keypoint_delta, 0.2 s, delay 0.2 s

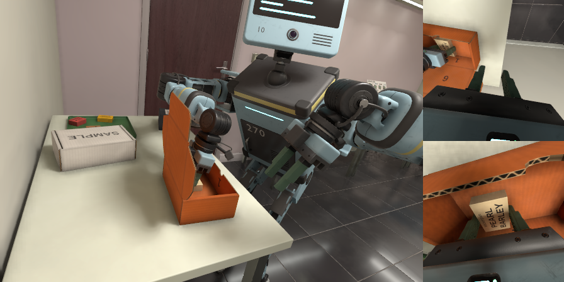R -12 416 642, -28 95 -11, 36 0 -93, 60. L 179 248 446, -46 89 -5, 23 7 -97, 38. Base. Camera 1253, 6 38 92, 99 -16 0

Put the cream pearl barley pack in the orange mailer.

R500491500495500514505500486 L500500500 B500500500
